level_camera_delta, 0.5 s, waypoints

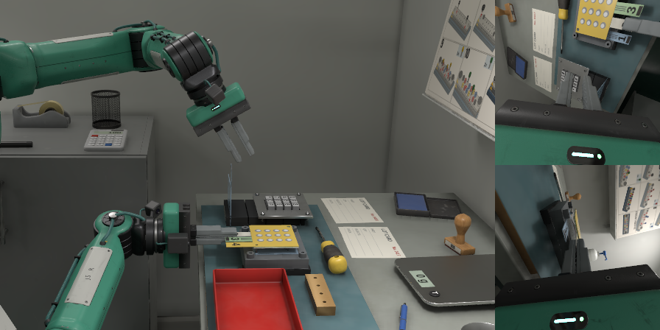R -17 505 1137, 100 0 10, 0 -100 0, 0. L 2 375 1228, 50 87 5, -86 50 -7, 16. Base. Camera 559, 1 31 95, 100 -3 0

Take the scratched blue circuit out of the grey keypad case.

R500495500500500500500 L500500500501500497500 B500500500
